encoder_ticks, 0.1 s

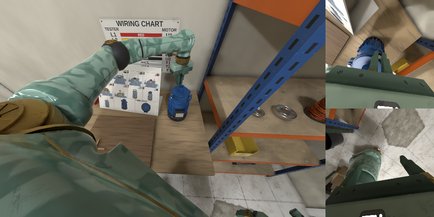R joints -10 43 -19 127 69 -114 81, 258 -288 -13, 0 -1 -100, -12 -99 1, 110. L joints 92 35 -87 66 122 -109 129, 590 271 213, 0 0 -100, 89 -46 0, 9. Torso joints 361. Base. Head 36 50. Camera 120 45 593, 52 38 -77, 59 -81 0
1930,2535,1835,3494,2834,753,2970,110,3095,2445,1061,2803,3434,808,3519,9,361,0,0,2048,2459,2617

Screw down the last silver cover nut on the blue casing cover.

1929,2535,1835,3494,2833,754,2969,110,3081,2439,1089,2798,3425,787,3231,0,361,0,0,2048,2459,2617
